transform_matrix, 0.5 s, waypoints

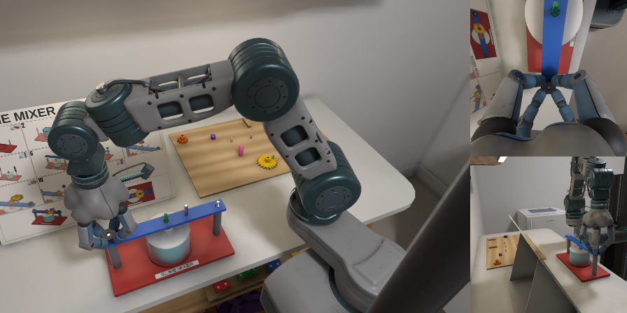R 340 452 136, 0 0 -100, -77 64 0, 22, tips 0 -21 156, 21 0 157, 0 20 157, -20 0 157. Base. Camera -136 425 736, 66 -34 -66, -41 -91 6
matrix: -0.643 -0.766 0.001 0.340 -0.766 0.643 -0.001 0.452 0.000 -0.001 -1.000 0.136; gripper: 0.022; thumb: 0.000 -0.021 0.156; index: 0.021 0.000 0.157; middle: 0.000 0.020 0.157; ring: -0.020 0.000 0.157
base: 0.000 0.000 0.000

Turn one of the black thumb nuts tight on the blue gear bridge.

matrix: -0.984 0.176 0.001 0.340 0.176 0.984 -0.003 0.452 -0.001 -0.003 -1.000 0.136; gripper: 0.007; thumb: 0.000 -0.004 0.148; index: -0.005 0.000 0.142; middle: 0.000 -0.004 0.142; ring: 0.006 0.000 0.142
